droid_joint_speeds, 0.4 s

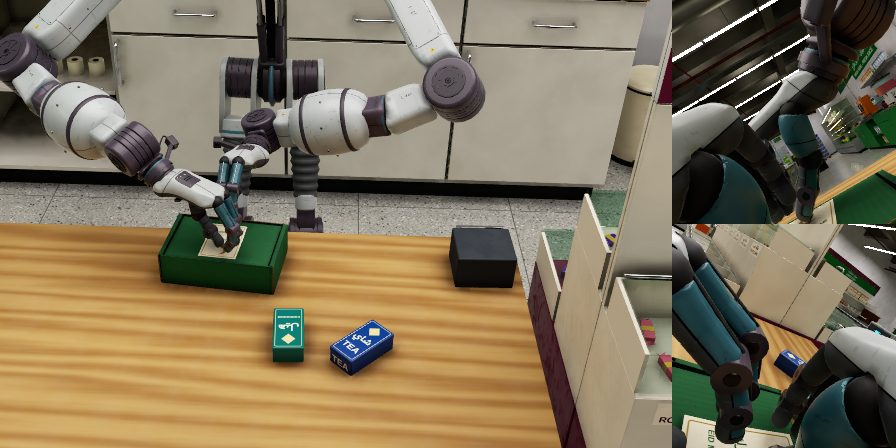R joints 51 45 -56 104 77 -36 -23, 646 -41 97, 13 33 -93, 47 81 36, 18, tips 24 40 153, 30 78 155, 6 78 154. L joints 72 30 -114 119 -41 -94 108, 560 -43 108, 75 -11 -65, -64 7 -76, 22, tips 22 -35 153, 29 -78 154, 6 -78 155. Torso joints 539. Base. Camera 2080 185 1152, -82 0 -58, -2 100 2

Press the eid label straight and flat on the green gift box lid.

[0.00, 0.00, 0.00, 0.00, 0.00, 0.00, 0.00, 0.71, -0.007, -0.007, -0.001, 0.000, 0.000, 0.000, 0.000, 0.000, 0.000, 0.00, -0.01, 0.01, -0.01, 0.01, 0.01, 0.00, 0.84, 0.000, 0.000, 0.000, 0.000, 0.000, 0.000, 0.000, 0.000, 0.000, 0.000, 0.001, 0.000, 0.000]
